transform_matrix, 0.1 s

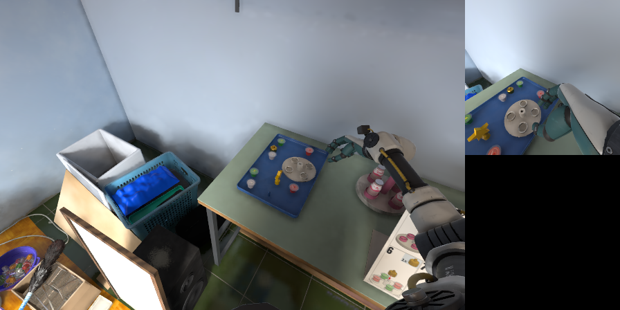R 513 -592 150, 33 48 -81, 83 -56 -1, 36, tips 15 21 124, 24 72 125, 6 73 125, -10 40 66, -21 39 59. Base. Head -20 43. Camera 83 -44 731, 67 -24 -70, -34 -94 0
matrix: 0.462 0.825 0.325 0.513 0.668 -0.565 0.485 -0.592 0.584 -0.007 -0.812 0.150; gripper: 0.036; thumb: 0.015 0.021 0.124; index: 0.024 0.072 0.125; middle: 0.006 0.073 0.125; ring: -0.010 0.040 0.066; little: -0.021 0.039 0.059
base: 0.000 0.000 0.000
head: -0.352 0.752

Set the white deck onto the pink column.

matrix: 0.548 0.722 0.422 0.538 0.573 -0.692 0.440 -0.576 0.609 0.000 -0.793 0.116; gripper: 0.038; index: 0.024 0.073 0.125; middle: 0.006 0.074 0.125; little: -0.021 0.039 0.060
